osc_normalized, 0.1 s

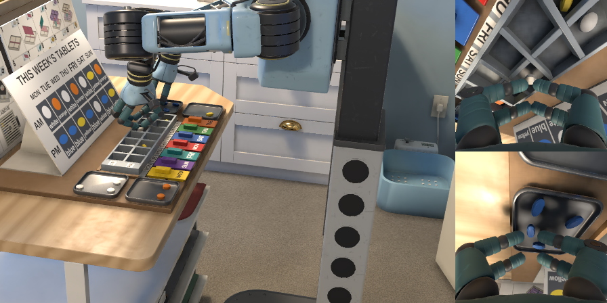R 455 -246 798, 27 4 -96, -18 98 -1, 16, tips 19 -16 109, 19 16 109, -19 16 109, -19 -16 109. L 444 -53 808, 13 -13 -98, 70 72 0, 5, tips 19 10 110, 19 -11 110, -19 -7 109, -19 8 108. Base. Camera -84 1421 1492, 17 -88 -43, -98 -21 3

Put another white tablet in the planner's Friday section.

[-0.001, -0.005, 0.001, 0.000, 0.000, 0.000, 0.89, 0.000, 0.000, 0.000, 0.000, 0.000, 0.000, 0.000, 0.000, 0.000, 0.000, 0.000, 0.000, 0.000, 0.000, 0.000, 0.000, 0.000, 0.000, 0.92, 0.000, 0.006, 0.007, 0.000, -0.013, 0.006, 0.000, 0.000, 0.000, 0.000, 0.000, 0.000, 0.000, 0.000, 0.000]
